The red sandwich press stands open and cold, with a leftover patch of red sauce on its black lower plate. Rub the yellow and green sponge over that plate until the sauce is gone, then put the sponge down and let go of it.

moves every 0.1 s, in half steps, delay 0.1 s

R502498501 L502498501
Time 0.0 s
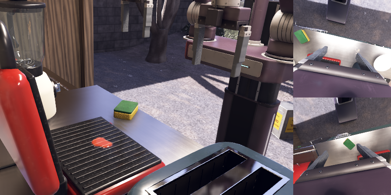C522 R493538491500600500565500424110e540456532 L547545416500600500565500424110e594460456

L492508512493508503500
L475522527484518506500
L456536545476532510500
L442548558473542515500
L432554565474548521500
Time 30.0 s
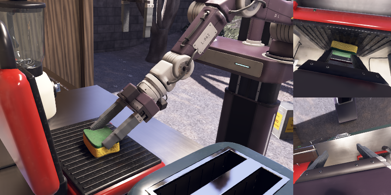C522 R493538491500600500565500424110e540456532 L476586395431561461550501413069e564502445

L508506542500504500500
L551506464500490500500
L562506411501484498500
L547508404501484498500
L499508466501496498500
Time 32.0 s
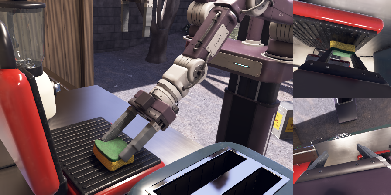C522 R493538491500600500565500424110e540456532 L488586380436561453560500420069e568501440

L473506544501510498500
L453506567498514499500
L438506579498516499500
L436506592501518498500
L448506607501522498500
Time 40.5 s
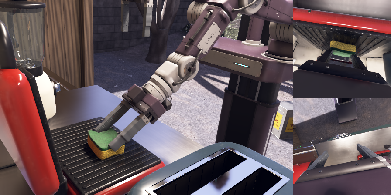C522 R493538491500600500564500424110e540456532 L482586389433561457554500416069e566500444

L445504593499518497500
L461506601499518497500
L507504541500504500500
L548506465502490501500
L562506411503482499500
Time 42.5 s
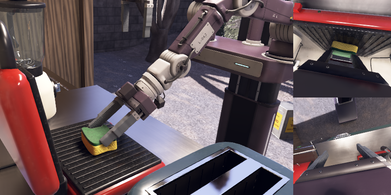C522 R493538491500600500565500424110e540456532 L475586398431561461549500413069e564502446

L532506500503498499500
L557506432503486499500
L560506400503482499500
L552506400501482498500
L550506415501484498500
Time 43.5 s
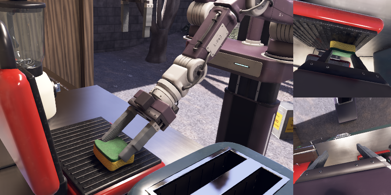C522 R493538491500600500565500424110e540456532 L488586380436561453560500420069e568501440

L503506502
L484506528501506498500
L462506556501512498500
L443506575500516500500
L434506584500518500500
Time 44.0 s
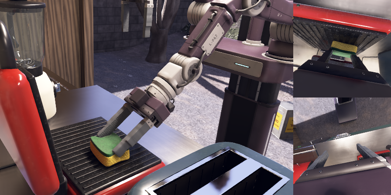C522 R493538491500600500565500424110e540456532 L483586387434561456556500417069e567501442

L443504599501520498500
L464506601501518498500
L508506539501506498500
L548506465501492498500
L561506413503484499500
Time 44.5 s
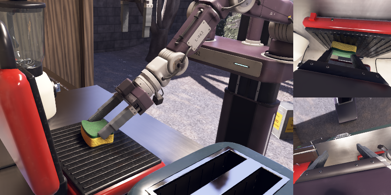C522 R493538492500600500564500424110e540456532 L475586402430561462547499412069e562500449

L546506406503484499500
L499508466501496498500
L455508542499510497500
L445504593498518499500
L461504601500518500500
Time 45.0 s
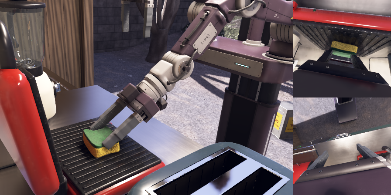C522 R493538491500600500565500424110e540456532 L476586395431561461550500413069e564502445

L507506541501504498500
L548506465501490498500
L562506411501484498500
L547506404501484498500
L499506466501496498500
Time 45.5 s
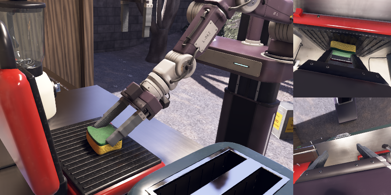C522 R493538492500600500564500424110e540456532 L481586393433561458552500415069e565500446

L455506542501510498500
L445506593500518500500
L461506601500518500500
L507504541501504498500
L548504465501490498500
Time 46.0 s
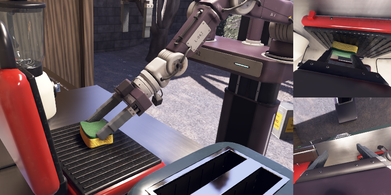C522 R493538491500600500565500424110e540456532 L473586404429561464545500411069e562501449

L562506411501484498500
L556508395501482498500
L551508406501482498500
L547506430501486498500
L532506459
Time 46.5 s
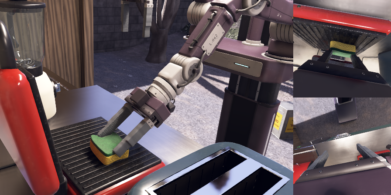C522 R493538491500600500565500424110e540456532 L485586384435561455557501418069e567501442

L516506484499496497500
hold
hold
hold
L494506516500502500500
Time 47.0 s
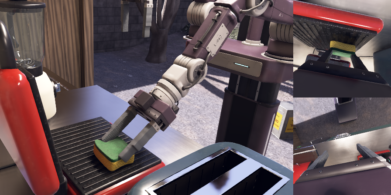C522 R493538491500600500565500424110e540456532 L488586380436561453560500420069e568501440

L473506544500508500500
L453506567499514497500
L436506577499518497500
L437506590501520498500
L449506608501520498500
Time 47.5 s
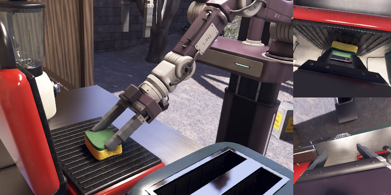C522 R493538491500600500565500424110e540456532 L477586393432561459552499414069e565502445

L483506575
L532506500503498499500
L559504434503486499500
L560506400503482499500
L524508432
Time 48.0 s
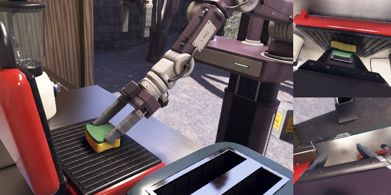C522 R493538492500600500564500424110e540456532 L480586395432561459551500414069e564499447

L472508505501504498500
L445504571499514497500
L448506607498520499500
L483506575500512500500
L532506500501498498500
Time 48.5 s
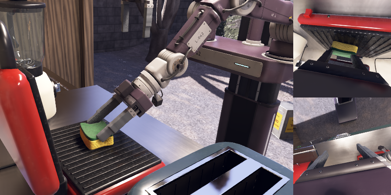C522 R493538491500600500565500424110e540456532 L473586403430561463546500411069e563502449

L559506434501486498500
L560506400501482498500
L525508430
L473508504501504498500
L446504570501514498500
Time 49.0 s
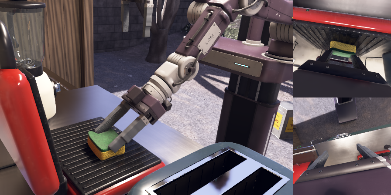C522 R493538491500600500565500424110e540456532 L481587390433561458553500415069e566501444

L448504607501518498500
L483506575
L532506500500498500500
L559506434500486500500
L560506400501482498500
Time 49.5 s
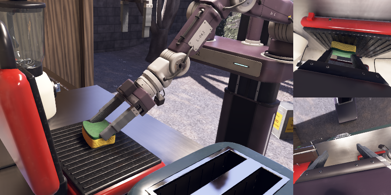C522 R493538492500600500565500424110e540456532 L477586400431561461548500413069e563500449

L554508399501482498500
L550508415501484498500
L540506445501488498500
L522506474
hold
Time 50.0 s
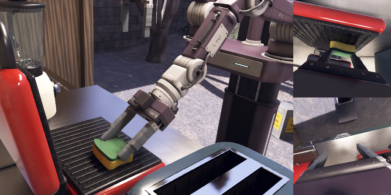C522 R493538491500600500565500424110e540456532 L487586381436561454559501419069e568501440

L507506497
hold
L506502502
L511484519499504497500
L517466543499508497500
L524460576502514497500
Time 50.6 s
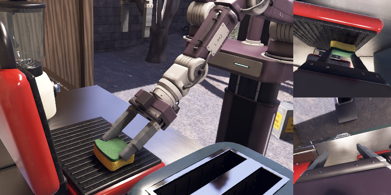C522 R493538491500600500565500424110e540456532 L488586381436561453559501419069e569499440

L525462603502518497500
L521472620502522497500
L517482622501526496500
L511490623502530497500
L509496624502532497500
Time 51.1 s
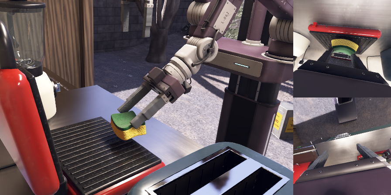C522 R493538491500600500565500424110e540456532 L494577407431564465545500411068e572482450

L505500626502534497500
L501504628501534498500
L498510629502536501500
L492516627501538503500
L487526624501540503500
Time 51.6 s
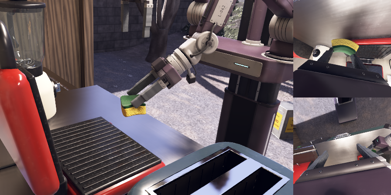C522 R493538491500600500565500424110e540456532 L494578438425565486518499402068e572477459

L483536619502540504500
L482550606502538504500
L483560590502534504500
L487566566501526503500
L491564542501520503500
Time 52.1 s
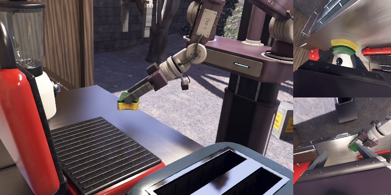C522 R493538491500600500565500424110e540456532 L489589466423563511486500401068e563486464

L497554522501514503500
L501540510502508501540
L504524505502504501540
L503514502500502500540
L503510502501502498540
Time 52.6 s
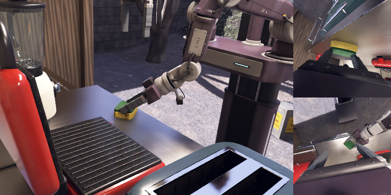C522 R493538491500600500565500424110e540456532 L488600472423561519475500403069e558498463

L501502503500502500511
L502498501500500500500
hold
hold
hold
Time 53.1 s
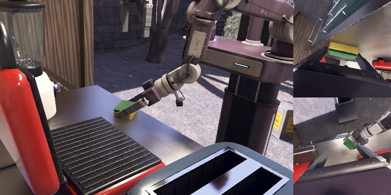C522 R493538491500600500565500424110e540456532 L488602472424562520475500403110e558499463

hold
L508474498
L519448496
L532432492
L542428492
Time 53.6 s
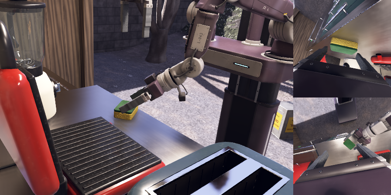C522 R493538491500600500565500424110e540456532 L490595471424562520475500403110e560494463

L546434490
L544444488
L540458491
L533468493
L519482496
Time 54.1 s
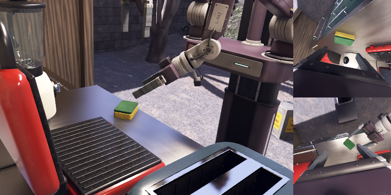C522 R493538491500600500565500424110e540456532 L501581469424562520475500403110e569478462

hold
hold
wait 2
L503498502
hold
L503498502
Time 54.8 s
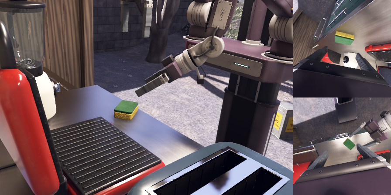C522 R493538491500600500565500424110e540456532 L502579468424562520475500403110e571476461

hold
hold
hold
hold
hold
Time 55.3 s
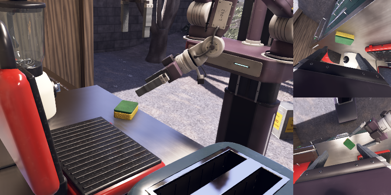C522 R493538491500600500565500424110e540456532 L502579468424562520475500403110e571476461

hold
hold
hold
hold
hold
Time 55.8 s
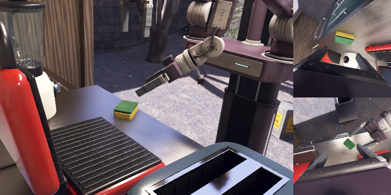C522 R493538491500600500565500424110e540456532 L502579468424562520475500403110e571476461

done
